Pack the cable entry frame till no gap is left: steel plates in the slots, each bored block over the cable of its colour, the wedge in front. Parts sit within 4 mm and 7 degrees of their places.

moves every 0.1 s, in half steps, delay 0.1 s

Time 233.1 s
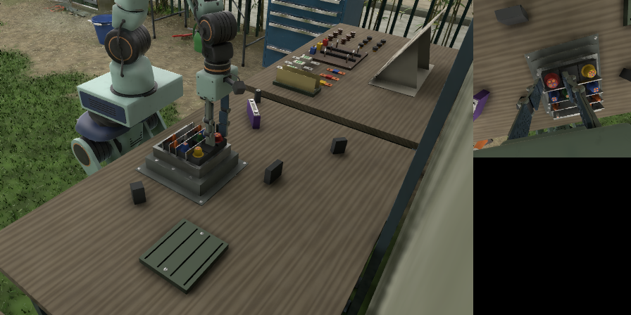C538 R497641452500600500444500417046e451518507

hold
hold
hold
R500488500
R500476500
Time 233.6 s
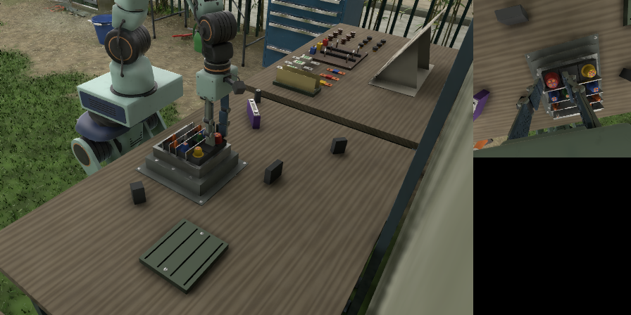C538 R497640452500600500444500417046e450517507

R502464504
R505460510500502500489
R518468528500504500500
R533482551502504501500
R547492574502508501500
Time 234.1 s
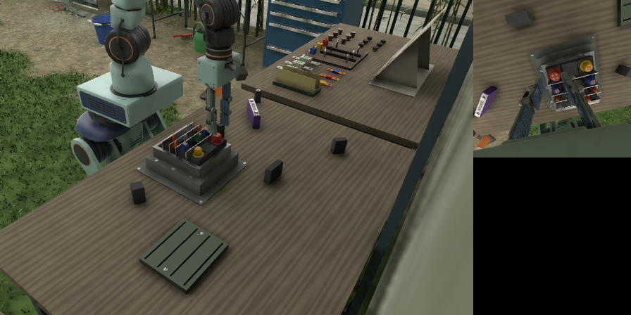C538 R498632455500600499443500418038e445516509

R554496588500512500500
R555500593500514500500
R556500592500518500500
R559500592503522500500
R558500593503522500500
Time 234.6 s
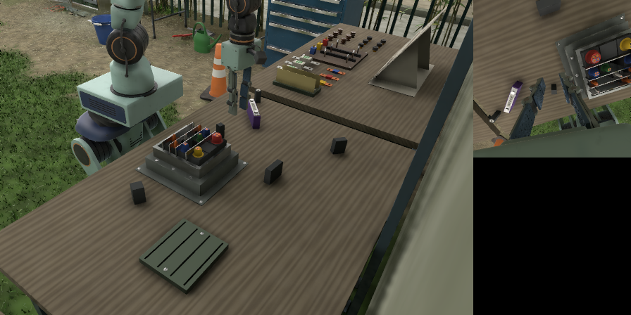C538 R514631480500600499432499427035e446516514

R556500592501522498500
R555500593501524498500
R551500595501524498500
R549500597501524498500e528510532
R542500599501522498500
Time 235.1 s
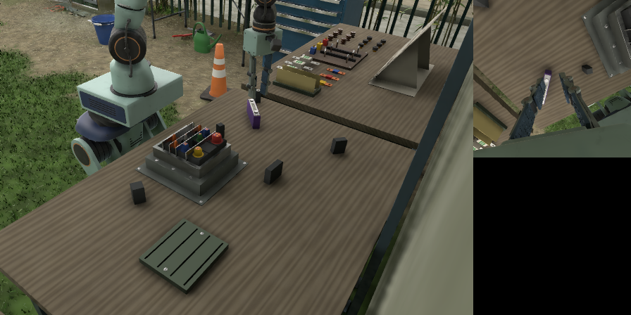C538 R529631506500600499418499443035e454518520

R536500603503522500500
R523500603503524500500
R513500605501524498500
R496504607500522500500
R482510602500520500500
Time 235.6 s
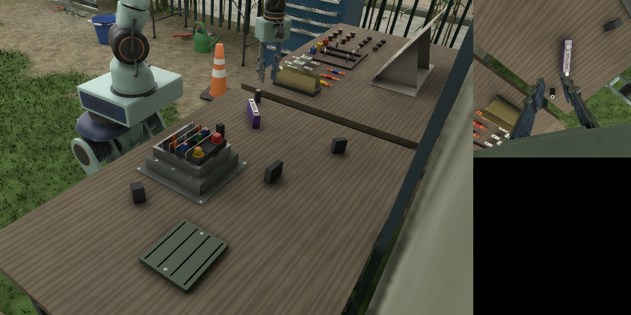C538 R536631534500600499407500463035e458520529

R479528587501516498500
R482546568503514500500
R488556542502512501500
R493552523500508500500
R498540509501504498500
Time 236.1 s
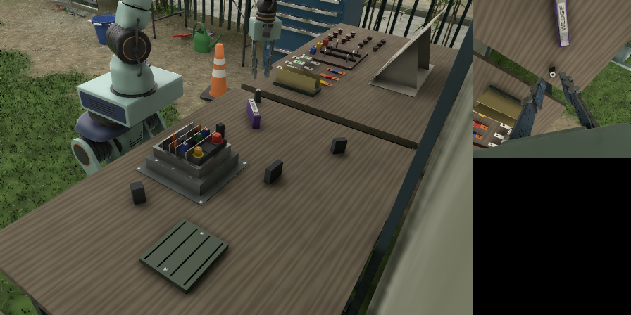C538 R531642553499600499403499476035e461523536

R500528503
R500518500
R500510500
hold
hold
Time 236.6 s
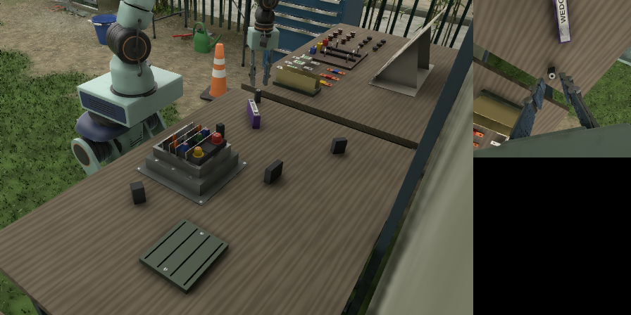C538 R531648553500600500403500477035e463524537

R500500500
hold
R498502499
R498508499
R500516497500502500500
R500526497
R498530499
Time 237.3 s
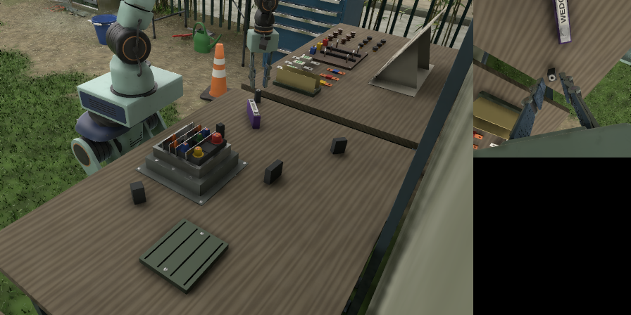C538 R531651553500600500403500478035e464525537

R500526500
R500518500
R500512500
R500506500
hold
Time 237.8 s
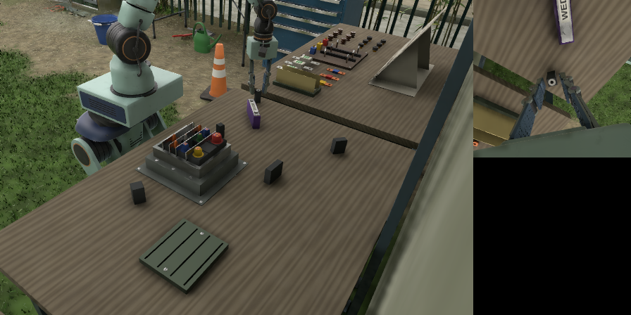C538 R531655553500600500403500478035e467526539

R500500500
R500500500500500500465
hold
hold
hold
hold
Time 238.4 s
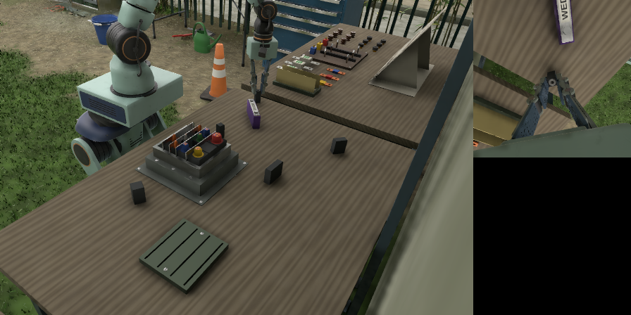C538 R531656553500600500403500478019e467526539

hold
hold
hold
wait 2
R500488500
R500472500
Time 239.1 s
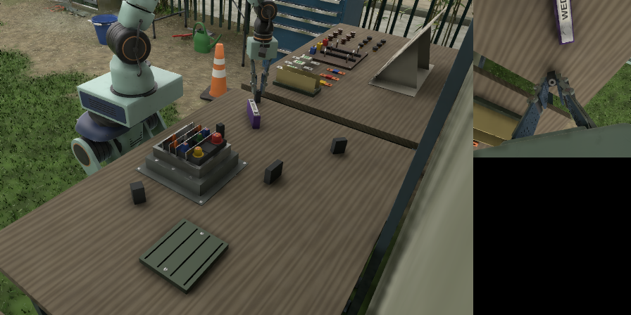C538 R531655553500600500403500478018e466526538

R498448499500498500500
R500428497500496500500
R503410490500494500500
R506400481499492502500
R510400464499490502500
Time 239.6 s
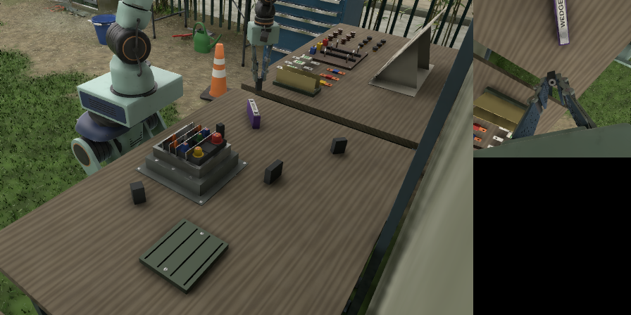C538 R531640552501600500403501475018e459521534

R514412446500488500500
R519440427502484501500
R520470412499482502500
R507490401499480502500
R484498398500478500500
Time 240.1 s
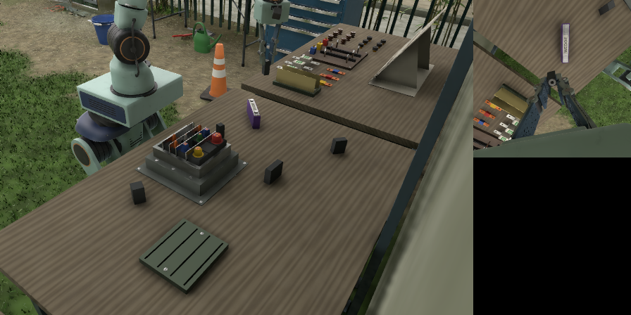C538 R535620533500600500408500461018e453518525

R463500398498478499500
R448500404498478499500
R437500410497478500500
R429500417499480502500
R424500420499478502500
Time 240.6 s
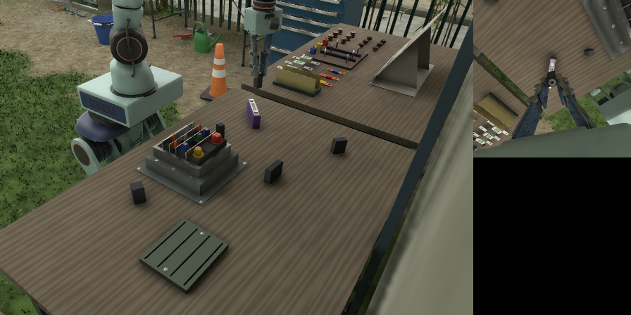C538 R525620509501600500417501444018e443515518

R421500423499478502500
R420500424499478502500
R419502426499480502500
R419502426499480502500e439502480
R420500427499480502500
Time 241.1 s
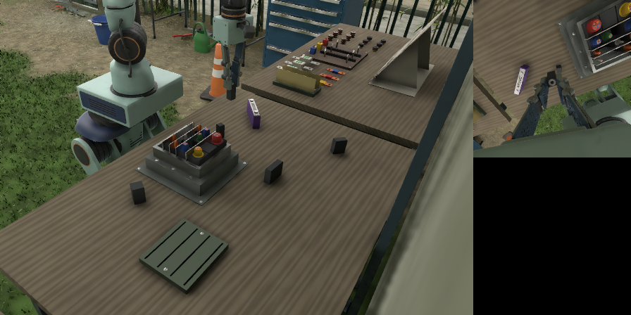C538 R501620486501600500431501427018e422514511

R425502431499484502500
R429504435497488503500
R441508445497490503500
R455512460499492502500
R472516474499494502500
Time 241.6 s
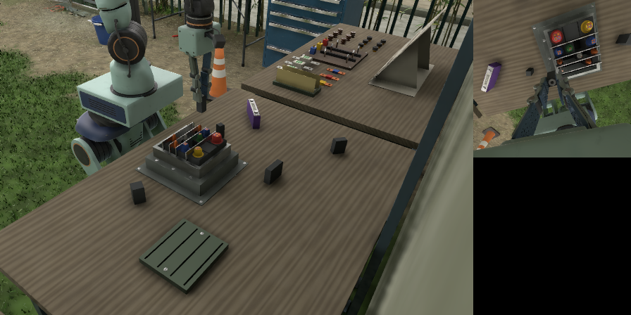C538 R483621470500600500442500419018e412515509

R486518486
R495516493
R498510499
hold
hold
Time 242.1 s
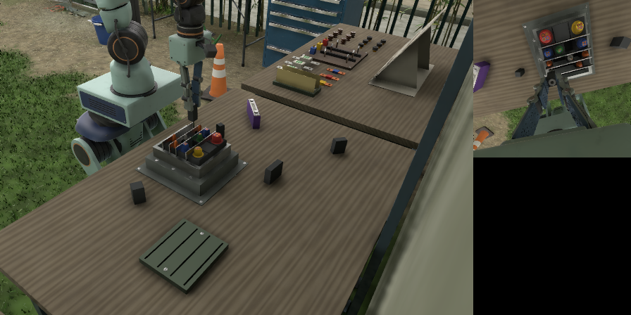C538 R479625467499600500443499418018e413515509

hold
R502502501500498500500
R502506501
R502508501
R500508500
R500510500
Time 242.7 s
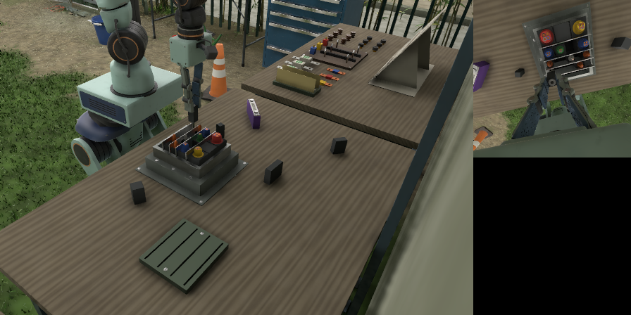C538 R480626467499600500444499417018e415515509

R500510500
R500510500
R498510499
R500512500
R500512500
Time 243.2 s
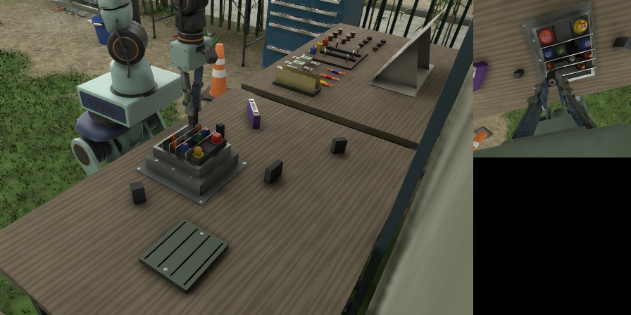C538 R480629467499600500444499417018e417515509

R500510500
R500508500
R500510500
R500510500
R500510500
